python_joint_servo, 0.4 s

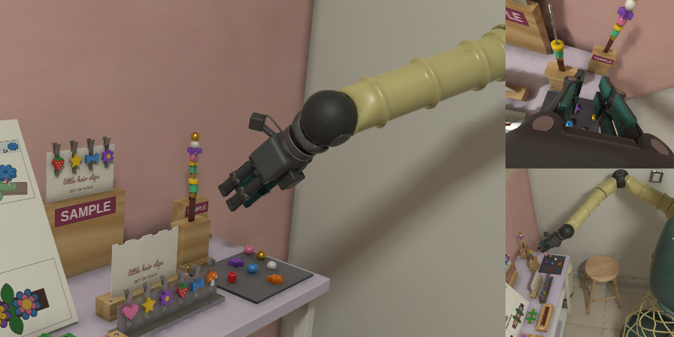R joints 99 16 67 97 46 52 84, 855 165 134, 67 26 -69, 36 -93 -1, 27. Torso joints 632. Camera -65 674 435, 84 -49 -24, -48 -87 8
arm.servo_j([1.723, 0.273, 1.175, 1.698, 0.801, 0.914, 1.469])
arm.gripper.move(0.027)
torso.move(0.632)

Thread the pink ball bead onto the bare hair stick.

arm.servo_j([1.651, 0.296, 1.138, 1.651, 0.710, 0.891, 1.515])
